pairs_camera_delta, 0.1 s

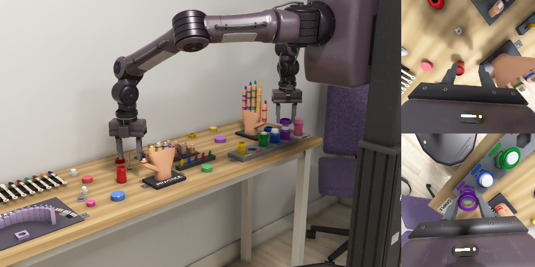R 337 -55 1770, 1 95 31, -100 2 0, 48. L -228 72 1446, 2 94 33, 99 3 -16, 51. Base. Camera 1364, -1 -95 -31

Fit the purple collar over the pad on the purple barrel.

R: position x=+0 y=+0 z=+0 grip=-5 | L: position x=-23 y=+8 z=-17 rotation rx=-0.6 ry=+0.6 rz=+0.8 | base forward=+0 left=+0 turn_left=+0.0
